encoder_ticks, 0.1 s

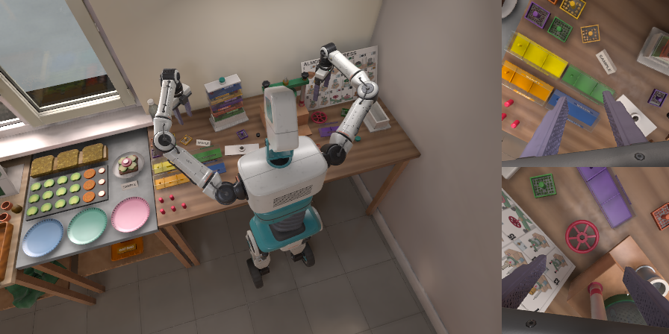R joints 130 53 -128 70 -67 94 155, 506 -449 221, 0 0 -100, -57 82 0, 116. L joints 124 35 -107 62 113 -106 -119, 538 293 308, 0 0 -100, 56 -83 0, 53. Torso joints 388. Base. Camera -533 294 1391, 52 -15 -84, -36 -93 -5
3528,2656,590,2845,1282,3118,3809,116,3457,2447,835,2757,3329,844,689,53,388,0,0,2048

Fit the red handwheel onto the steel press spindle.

3455,2708,630,2887,1227,3073,3818,116,3457,2447,835,2757,3328,844,689,53,388,0,0,2048
